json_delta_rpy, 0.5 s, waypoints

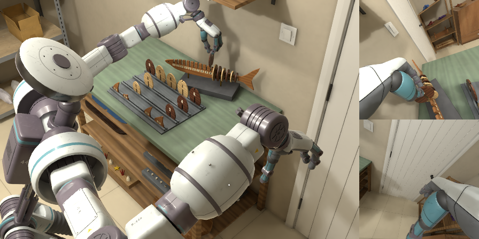R 616 -560 516, 0 0 -100, 100 0 0, 119, tips 21 -14 152, 30 130 154, 6 130 155. L 924 465 250, 3 -5 -100, -63 78 -6, 0, tips 22 -48 154, 29 -69 154, 5 -67 155. Base. Camera 57 -1144 1360, 29 70 -65, 91 -41 -3

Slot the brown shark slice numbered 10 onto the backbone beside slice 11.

{"right": {"position": {"x": -0.1, "y": 0.2, "z": 0.3}}, "left": {"position": {"x": -1.5, "y": 0.3, "z": -1.3}, "rotation": {"roll": 0.2, "pitch": 0.5, "yaw": -3.5}, "thumb": {"thumb_x": -0.8, "thumb_y": -17.0, "thumb_z": -6.0}, "index": {"index_x": -0.3, "index_y": 10.4, "index_z": -4.0}, "middle": {"middle_x": 1.0, "middle_y": 8.5, "middle_z": -4.4}}, "base": {"forward": -0.1, "left": -0.1, "turn_left": 0.0}}
